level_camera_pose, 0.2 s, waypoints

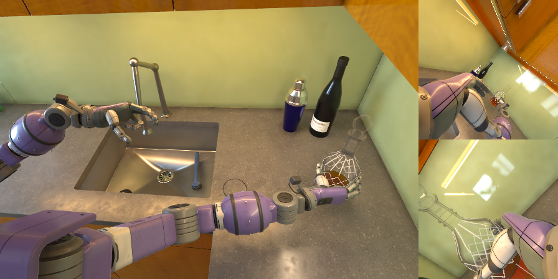R 360 625 462, 51 9 86, 86 0 -51, 96, tips 13 -9 123, 20 105 124, 3 100 125, -13 101 121. L -211 427 484, 76 26 -60, -62 0 -78, 78, tips 15 0 125, 24 -93 126, 6 -93 125, -10 -40 66. Camera 1690, -4 70 71, 100 6 0
R590656366551509586586500449096t500500500i500500500m500500500r500500500 L447607371576526440438500422078t500500500i500500500m500500500r500500500

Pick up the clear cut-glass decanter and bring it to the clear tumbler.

R581651365541509591591500459082t503537501i500471505m502479500r501487502 Lt500501500r500500499
